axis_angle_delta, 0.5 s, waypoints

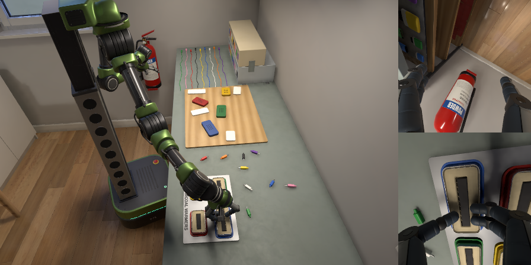R 264 -851 886, 8 -3 -100, -94 34 -9, 17, tips 0 -18 129, 12 17 131, -12 17 131. L 282 427 865, 33 35 -88, -94 6 -33, 126, tips 0 75 145, 12 -74 147, -12 -74 147. Base. Camera 21 -1331 1813, 25 70 -67, 92 -38 -6

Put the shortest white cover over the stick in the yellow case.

right position: 3.6 6.1 5.0; rotation: 0.55 0.46 0.70 0.4; gripper: 1.8; thumb: 0.0 0.0 0.0; index: 0.0 -0.1 0.0; middle: 0.0 -0.1 0.0
left position: 0.0 0.0 0.0; rotation: -0.84 -0.52 -0.13 0.1
base: 0.0 0.0 0.0
